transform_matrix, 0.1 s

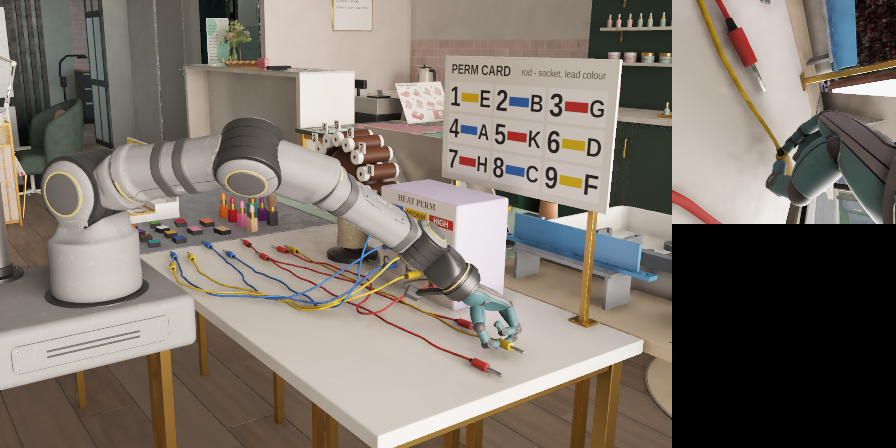R 600 -320 10, 0 -47 -88, 100 -6 3, 2, tips 15 28 89, 15 49 91, 6 36 60. Base. Camera -204 -1055 486, 53 81 -25, 83 -55 0
matrix: 0.069 0.998 -0.001 0.600 0.880 -0.062 -0.472 -0.320 -0.471 0.032 -0.882 0.010; gripper: 0.002; thumb: 0.015 0.028 0.089; index: 0.015 0.049 0.091; middle: 0.006 0.036 0.060
base: 0.000 0.000 0.000

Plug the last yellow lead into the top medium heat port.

matrix: -0.054 0.996 0.064 0.589 0.881 0.078 -0.467 -0.306 -0.471 0.031 -0.882 0.045; gripper: 0.000; thumb: 0.016 0.035 0.086; index: 0.017 0.040 0.087; middle: 0.006 0.036 0.057
